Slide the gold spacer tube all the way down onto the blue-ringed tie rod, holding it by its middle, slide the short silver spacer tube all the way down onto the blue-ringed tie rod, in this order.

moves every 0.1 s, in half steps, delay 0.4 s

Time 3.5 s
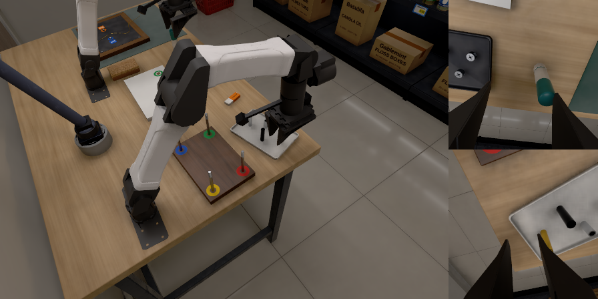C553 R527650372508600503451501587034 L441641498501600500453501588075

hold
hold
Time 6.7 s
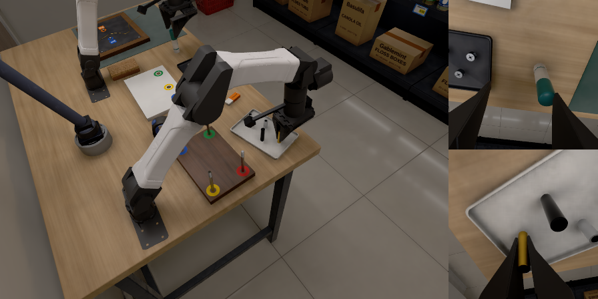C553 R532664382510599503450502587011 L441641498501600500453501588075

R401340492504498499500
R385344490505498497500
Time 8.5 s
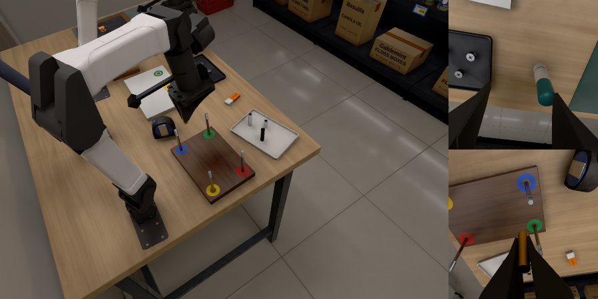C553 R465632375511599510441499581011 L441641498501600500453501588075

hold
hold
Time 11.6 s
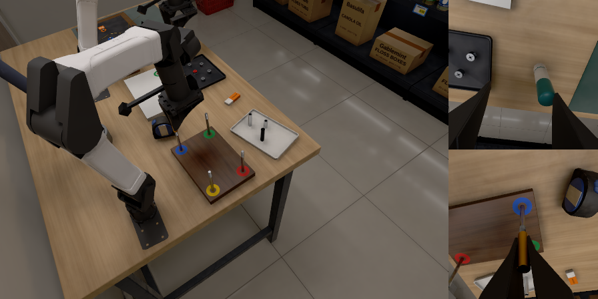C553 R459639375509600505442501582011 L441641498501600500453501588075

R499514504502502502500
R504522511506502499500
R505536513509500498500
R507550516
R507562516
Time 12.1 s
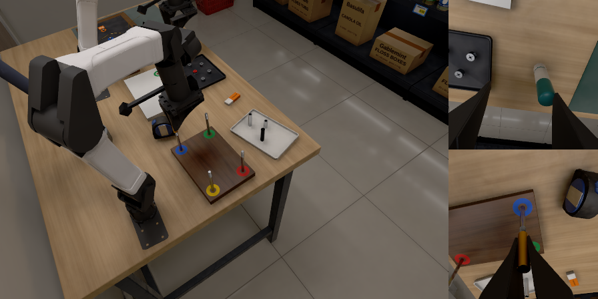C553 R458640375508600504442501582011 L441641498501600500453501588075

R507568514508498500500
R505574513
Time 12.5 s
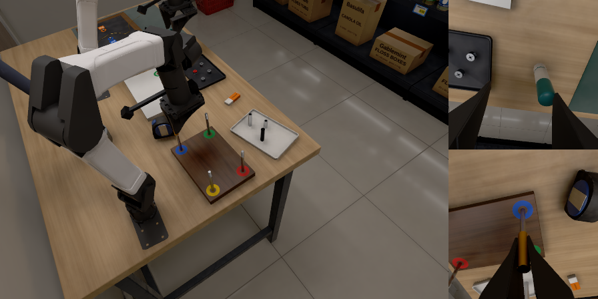C553 R459643375508600505442501582011 L441641498501600500453501588075

R502568509504498501500
R501560506
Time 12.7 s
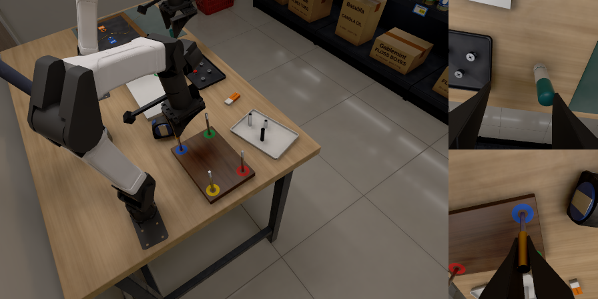C553 R459647375509599505442501582011 L441641498501600500453501588075

R499552504502498502500
R498542500
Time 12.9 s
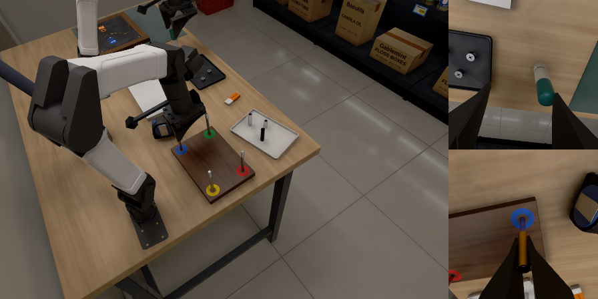C553 R459652375509599506442500581011 L441641498501600500453501588075

R497534497499498504500
R497526495
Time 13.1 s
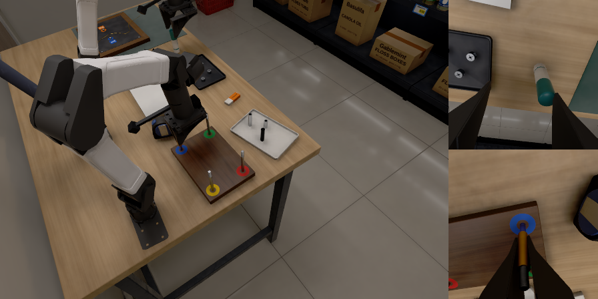C553 R458656375509599506442500581011 L441641498501600500453501588075

hold
R497514495
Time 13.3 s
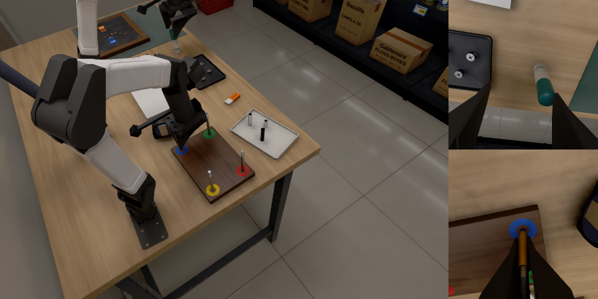C553 R458659375509599506442500581011 L441641498501600500453501588075

R497510495
hold
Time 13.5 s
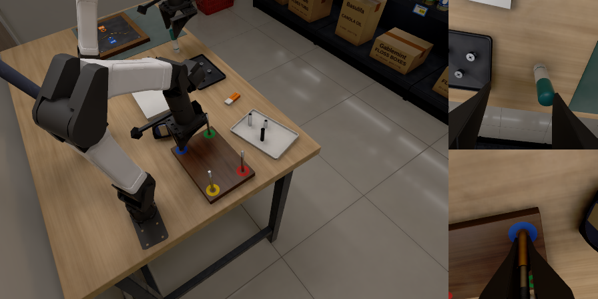C553 R458660375508599506442500581011 L441641498501600500453501588075

hold
R500500500500500500500
hold
hold
hold
R500500500
hold
hold
hold
R500500500500500500523
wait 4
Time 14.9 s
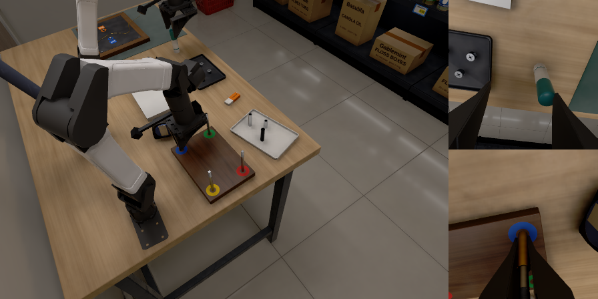C553 R458660375509599506442500581011 L441641498501600500453501588075

hold
R500474492495496505500
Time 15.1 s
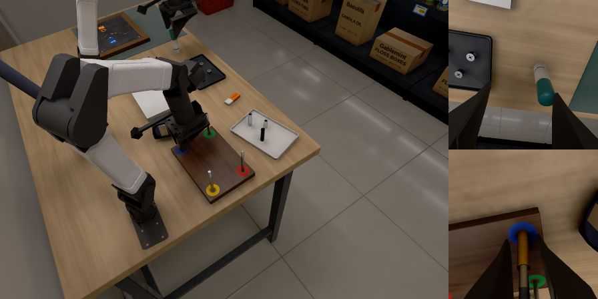C553 R458660375509599506442500581034 L441641498501600500453501588075

R504446484492494506500
R514414485490490508500
R532388495490490508500
R558378507494488507500
R580382516494488507500
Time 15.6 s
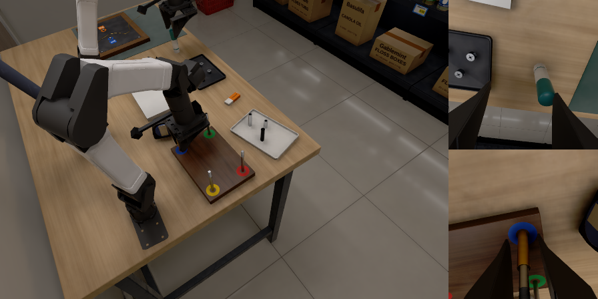C553 R458660375508600506442500581034 L441641498501600500453501588075

R607406527494488507500
R627432535497488505500
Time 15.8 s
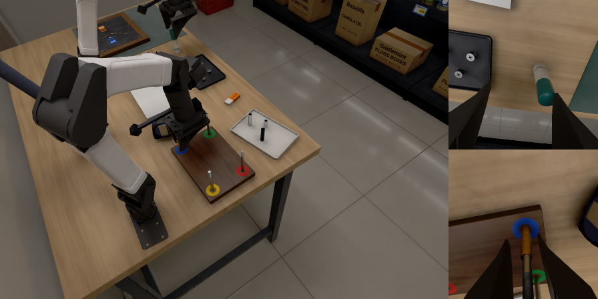C553 R459655374507600504441501581034 L441641498501600500453501588075

R642462541
R652488545
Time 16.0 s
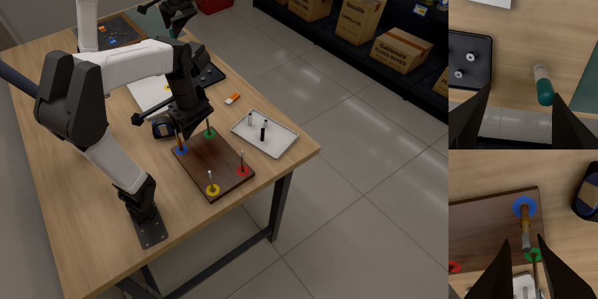C553 R464647376508599506440500580034 L441641498501600500453501588075

R654512546
R653532548
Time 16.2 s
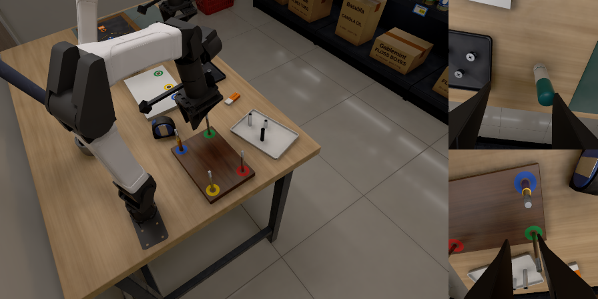C553 R471640379508599506439500580034 L441641498501600500453501588075

R651552549500492502500
R647568548
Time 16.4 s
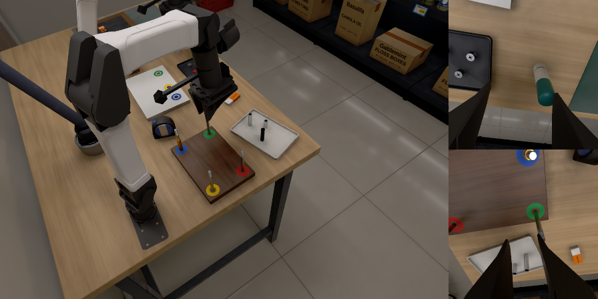C553 R481636383509599506439500579034 L441641498501600500453501588075

R633578545502494500500
R616580539
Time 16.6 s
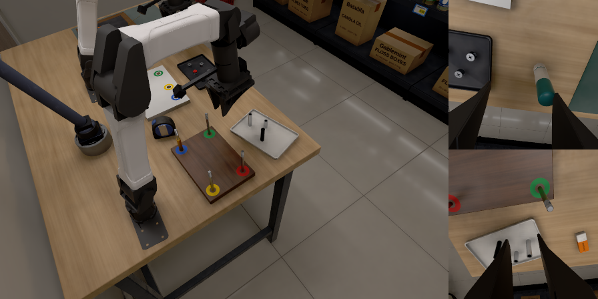C553 R492637386508599506438501579034 L441641498501600500453501588075

R588574526499496504500
R561560518499496506500
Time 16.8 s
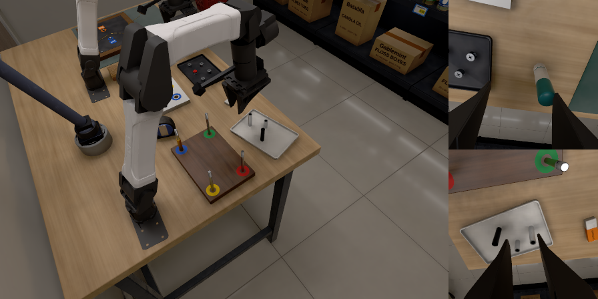C553 R503640390508599505438501578034 L441641498501600500453501588075

R540540511
hold
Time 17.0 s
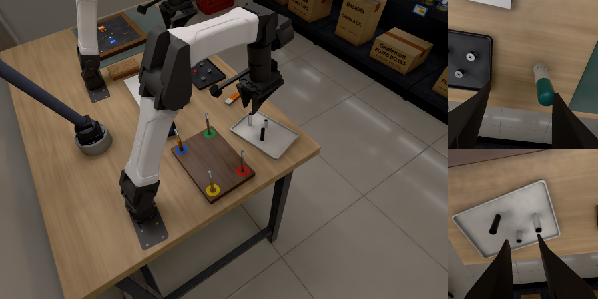C553 R512644393509599505438501578034 L441641498501600500453501588075

R508512500
hold
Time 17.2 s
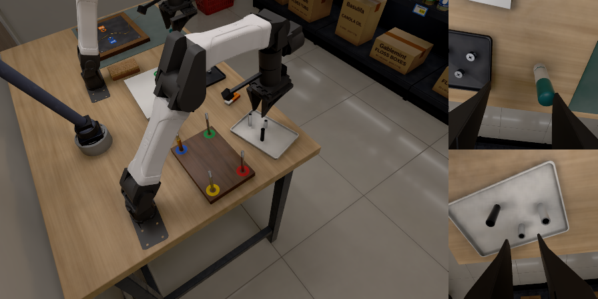C553 R518650395508600505437501578034 L441641498501600500453501588075

hold
hold
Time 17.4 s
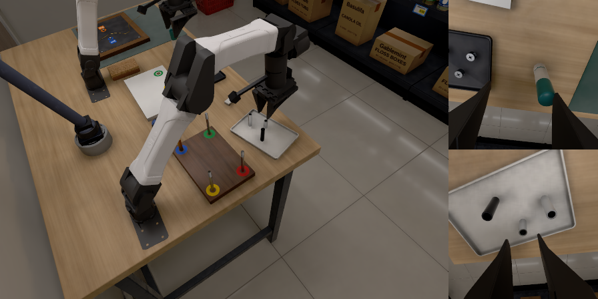C553 R521653396508600505437501578034 L441641498501600500453501588075

hold
R507526504502500502500
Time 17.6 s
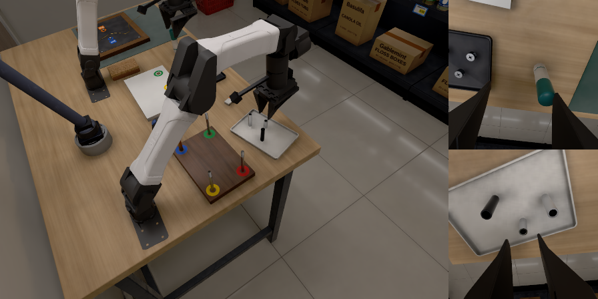C553 R522653396508600505437501577034 L441641498501600500453501588075

R513544507504500501500
R515562507
R515576507504500501500
R510582502
R508576500501500504500
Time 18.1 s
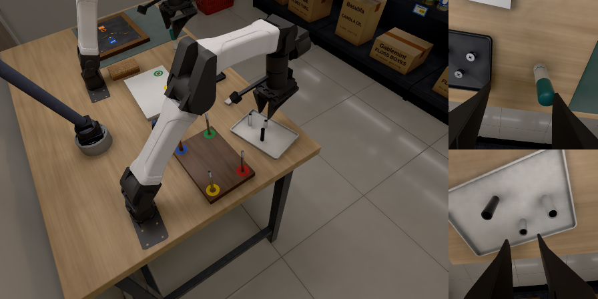C553 R521653396507600505436501577034 L441641498501600500453501588075

R504566499
R503556497499500506500
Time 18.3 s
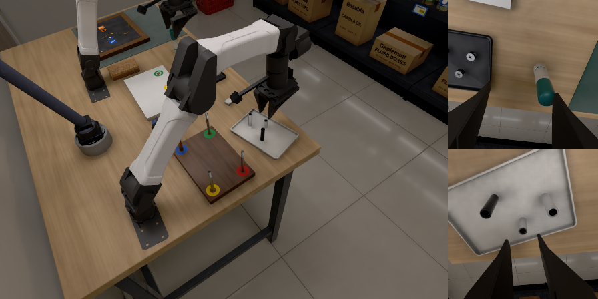C553 R522654397508599506437501577034 L441641498501600500453501588075

hold
R499536496
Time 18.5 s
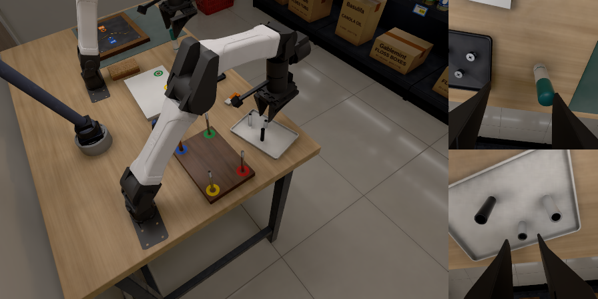C553 R522658397508600506437501577034 L441641498501600500453501588075

hold
hold
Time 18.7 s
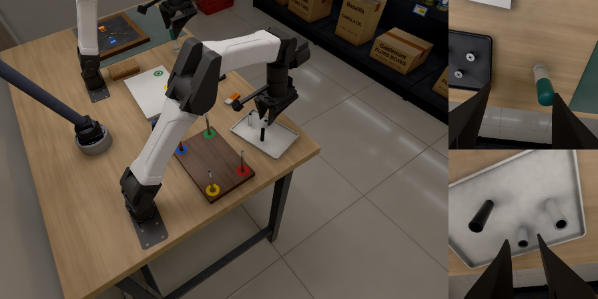C553 R523661397508600506437500577034 L441641498501600500453501588075

hold
R497526493499500506466
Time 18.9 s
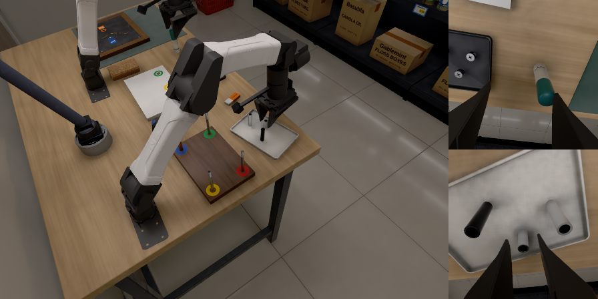C553 R523663397508600506437500577034 L441641498501600500453501588075

hold
hold
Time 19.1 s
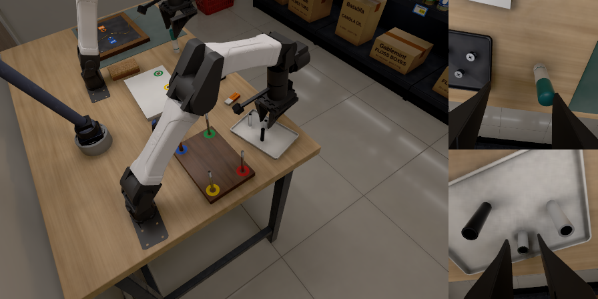C553 R523663397508600506437500577034 L441641498501600500453501588075

hold
hold
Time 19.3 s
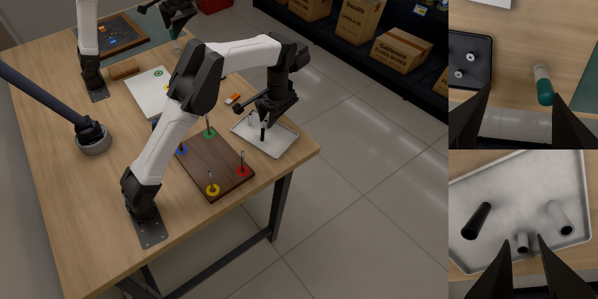C553 R523664397508600506437500577034 L441641498501600500453501588075

hold
R488480499502496502500
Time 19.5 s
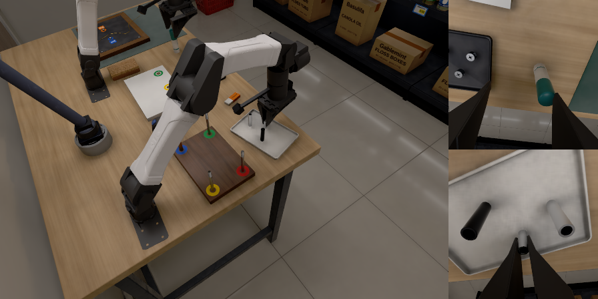C553 R523664397508600506437500578011 L441641498501600500453501588075

R477440503502492498500
R450420493502488500500
R421402480502484502500
R393386467504480501500
R368382457504476501500
R354392450502476502500
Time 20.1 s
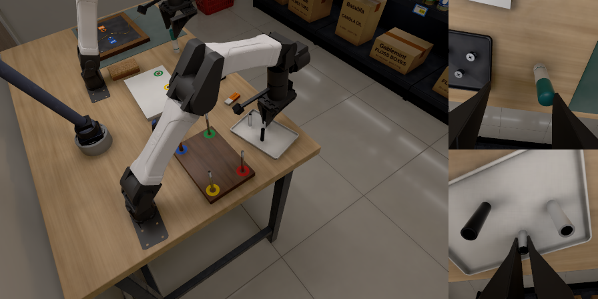C553 R522663397507600506436500577011 L441641498501600500453501588075

R349404445499476504500
R347412442499478506500
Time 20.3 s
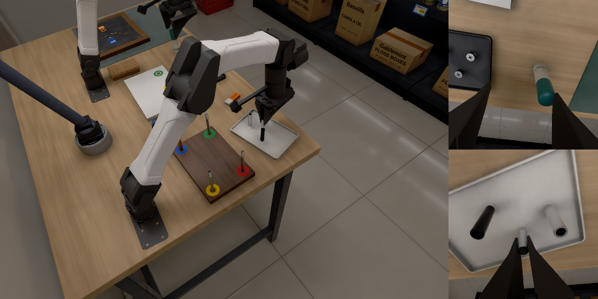C553 R519658396507600506435500576011 L441641498501600500453501588075

R347418440499480504500
R349422441500480502500
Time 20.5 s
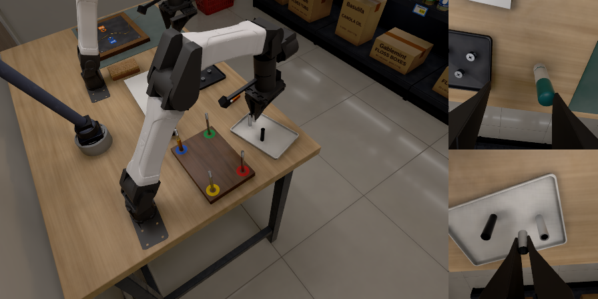C553 R511650393508599507432500573011 L441641498501600500453501588075

R350430439498480500500
R349444441500480498500
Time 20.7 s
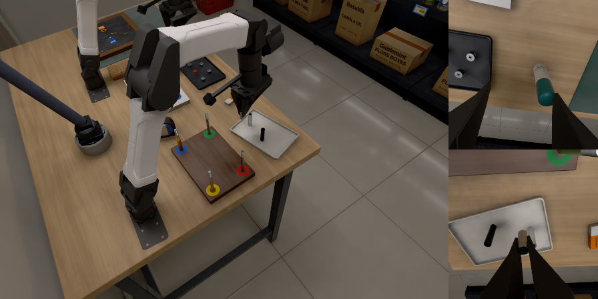C553 R502644390507599508428500569011 L441641498501600500453501588075

R353464444501478496500
R363490452503478495500
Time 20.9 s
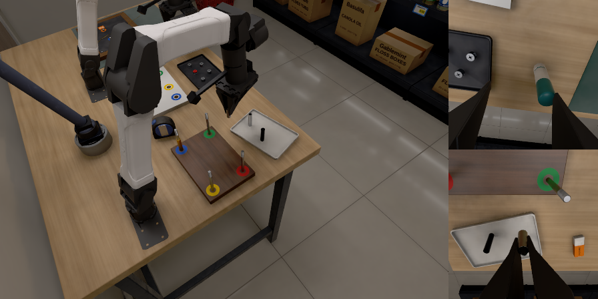C553 R493638387507599508425500566011 L441641498501600500453501588075

R382510461505480495500
R409526467503484495500
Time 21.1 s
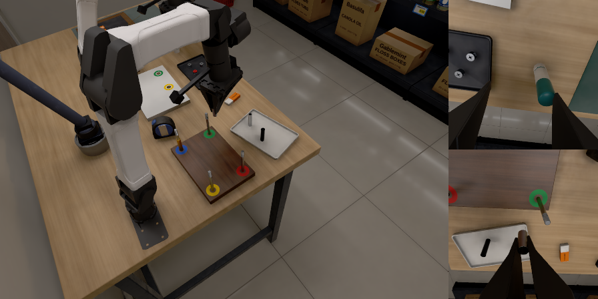C553 R483633384507599509421500562011 L441641498501600500453501588075

R438534475501488496500
R466530486
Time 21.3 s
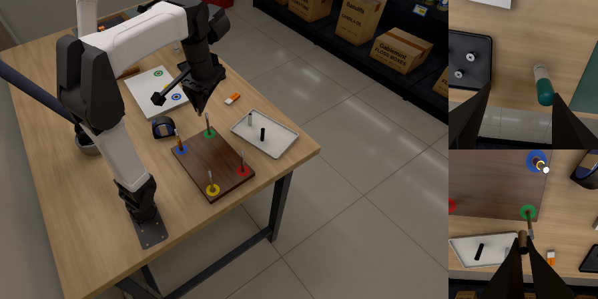C553 R473630381508599511418500557011 L441641498501600500453501588075

R484522496
hold
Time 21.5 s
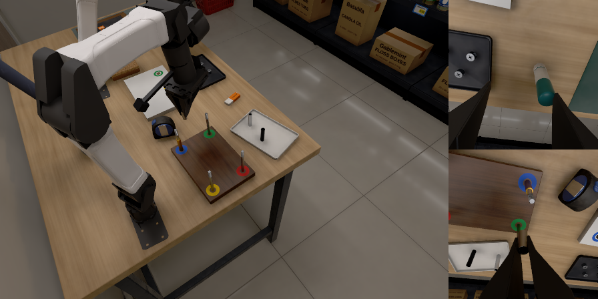C553 R464631378507599512414500551011 L441641498501600500453501588075

hold
R502502502
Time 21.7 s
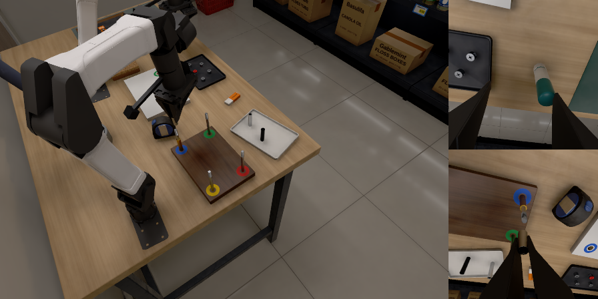C553 R459633375506599512412500548011 L441641498501600500453501588075

hold
hold
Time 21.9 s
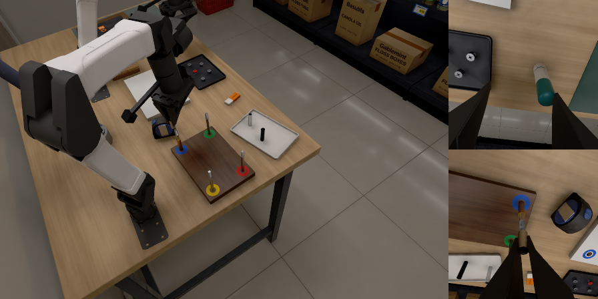C553 R458634375506599511412500547011 L441641498501600500453501588075

hold
R505506497503500497500
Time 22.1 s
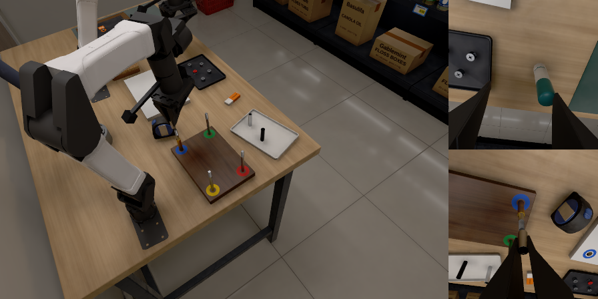C553 R458635375507599512412500547011 L441641498501600500453501588075

R510510494
R510512492
R508514492
R508510494501498496500
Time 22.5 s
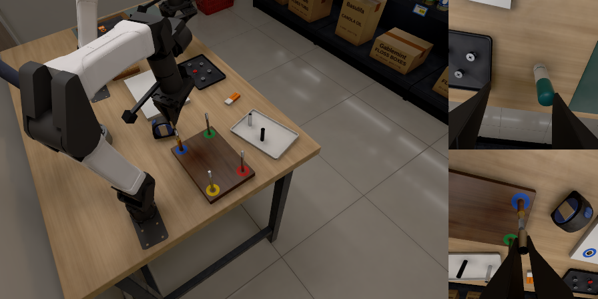C553 R458635375507599512412500547011 L441641498501600500453501588075

hold
hold
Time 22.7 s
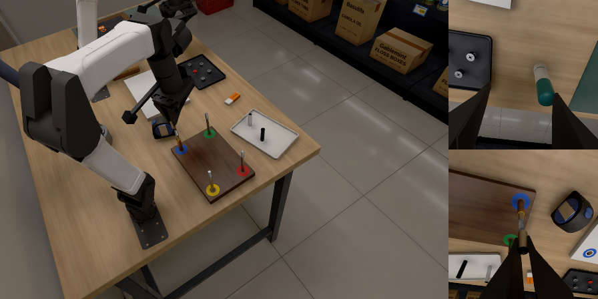C553 R458635375507599513412500548011 L441641498501600500453501588075

hold
hold
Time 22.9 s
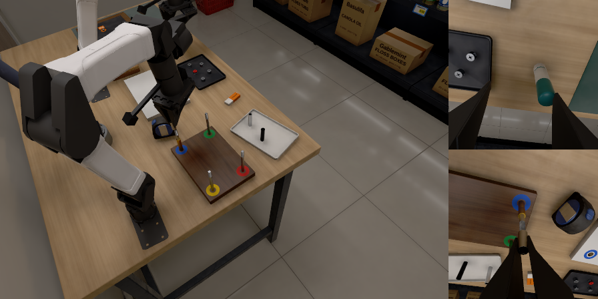C553 R458636375507599512412500548011 L441641498501600500453501588075

R502512498496500501500
R503518503493500505500
R510520521498500502500
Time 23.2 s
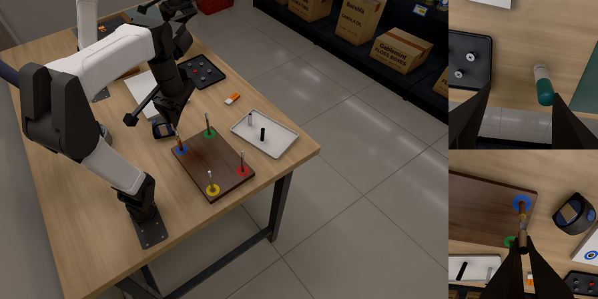C553 R458636375507599513412500547011 L441641498501600500453501588075

R518520537504500499500
R522516546510500494500
R524508549516500493500
R526502555521500490500
hold
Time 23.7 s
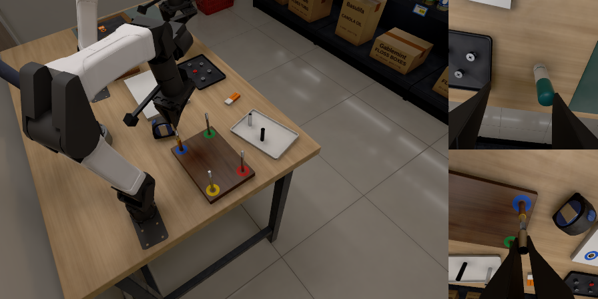C553 R458637375507599512412500547011 L441641498501600500453501588075

R512504521505500497500
R497508487489500504500
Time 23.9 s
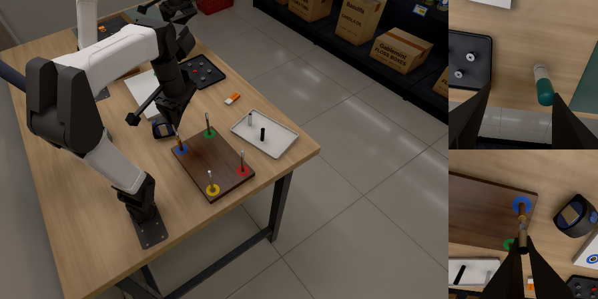C553 R459638375506599510412500547011 L441641498501600500453501588075

R490510473482500506500
R488508471482500508500
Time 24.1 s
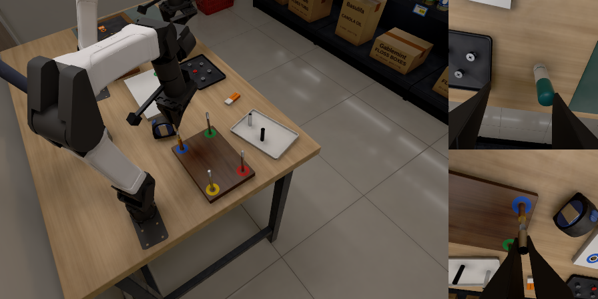C553 R459639377506599511412500547011 L441641498501600500453501588075

R488508471
hold
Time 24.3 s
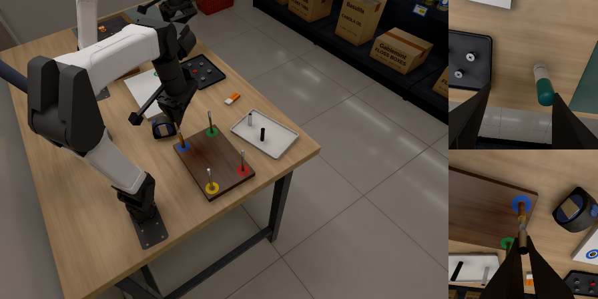C553 R460639378507599513412500547011 L441641498501600500453501588075

hold
hold
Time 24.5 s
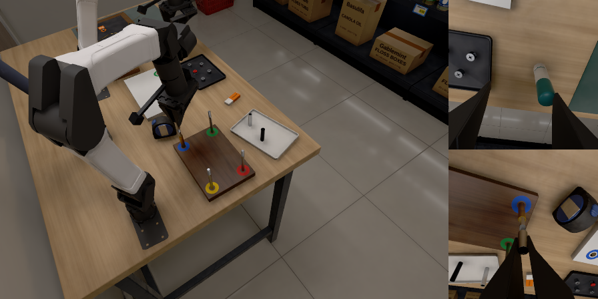C553 R460639378507599512412500547011 L441641498501600500453501588075

R496518491491500502500
R501530504496500499500
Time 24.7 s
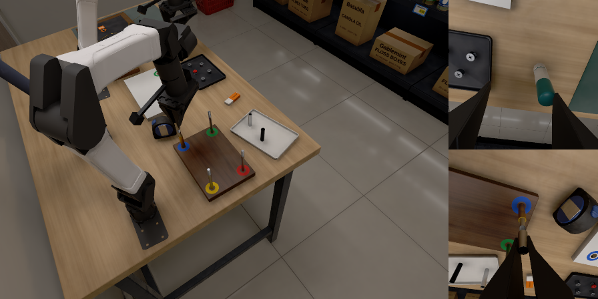C553 R460640378506599511412500547011 L441641498501600500453501588075

R503542507
R501552504
R502554502
R500550500496502499500
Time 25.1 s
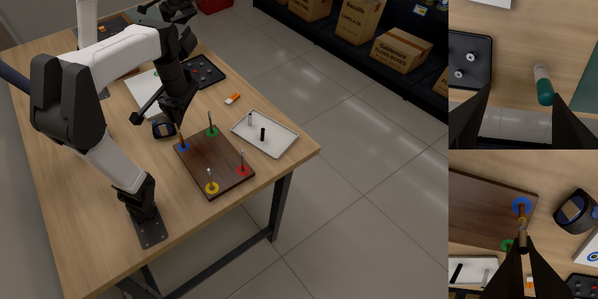C553 R460640378506599511412500547011 L441641498501600500453501588075

R498544498494502501500
R499538496
